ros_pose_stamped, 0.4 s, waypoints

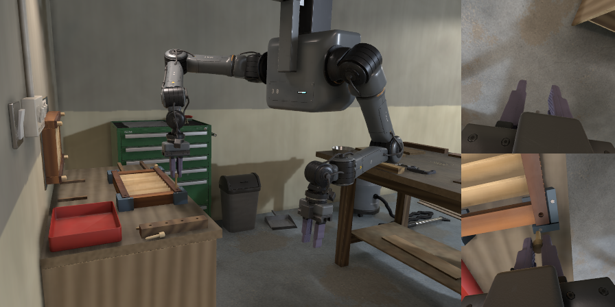R 424 -243 118, 1 1 -100, -98 21 -1, 14. L 227 259 -8, 11 3 -99, -4 -100 -4, 35. Base. Camera 1013 906 458, -58 -79 -20, -81 59 2
right_pose: {position: {x: 0.4243, y: -0.2430, z: 0.1184}, orientation: {x: -0.627, y: 0.779, z: -0.001, w: 0.005}}
right_gripper: {position: 0.0143}
left_pose: {position: {x: 0.2270, y: 0.2595, z: -0.0077}, orientation: {x: -0.998, y: 0.019, z: -0.053, w: 0.017}}
left_gripper: {position: 0.0345}
base: {forward: 0.0000, left: 0.0000, turn_left: 0.000}

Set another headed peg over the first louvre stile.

right_pose: {position: {x: 0.4095, y: -0.2645, z: 0.1095}, orientation: {x: -0.627, y: 0.779, z: -0.002, w: -0.001}}
right_gripper: {position: 0.0000}
left_pose: {position: {x: 0.2270, y: 0.2604, z: -0.0077}, orientation: {x: -0.998, y: 0.019, z: -0.053, w: 0.018}}
base: {forward: 0.0001, left: -0.0001, turn_left: 0.000}
